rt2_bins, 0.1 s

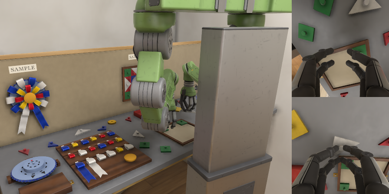R 501 -248 929, 1 0 -100, -95 -31 -1, 8, tips 18 -10 146, 18 14 146, -18 5 147, -18 -6 146. L 341 -15 932, 1 0 -100, 99 -11 1, 33, tips 18 24 146, 18 -25 146, -18 -24 146, -18 23 146. Base. Camera -634 553 1452, 86 -40 -31, -41 -91 0

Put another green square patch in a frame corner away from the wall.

0 126 138 128 129 129 93 255 128 128 128 128 128 128 128 128 128 128 128 128 109 136 125 129 129 138 189 128 128 128 128 128 128 128 128 128 128 128 128 128 128 128
